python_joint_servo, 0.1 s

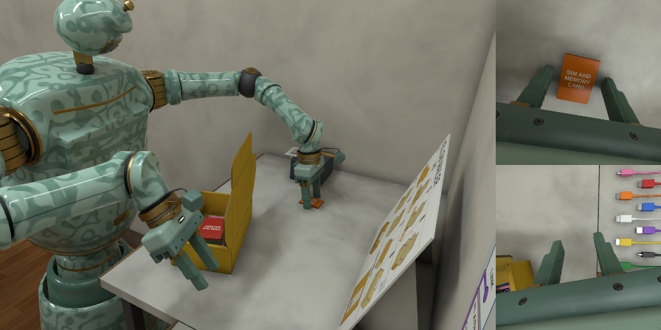R joints 112 54 -100 130 83 -89 101, 536 -202 896, 56 4 -83, 10 -100 2, 40. L joints 107 46 -108 85 110 -78 54, 615 287 794, 15 -3 -99, -15 -99 0, 65. Torso joints 200. Base. Camera 786 -617 1335, -35 83 -43, 92 39 1
right.servo_j([1.954, 0.950, -1.744, 2.263, 1.450, -1.552, 1.770])
right.gripper.move(0.040)
left.servo_j([1.874, 0.795, -1.889, 1.492, 1.927, -1.361, 0.948])
left.gripper.move(0.065)
torso.move(0.200)
base.move(0.000, 0.000, 0.000)

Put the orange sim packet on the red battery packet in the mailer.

right.servo_j([1.954, 0.949, -1.744, 2.262, 1.451, -1.552, 1.770])
left.servo_j([1.871, 0.795, -1.890, 1.493, 1.923, -1.357, 0.948])
left.gripper.move(0.060)
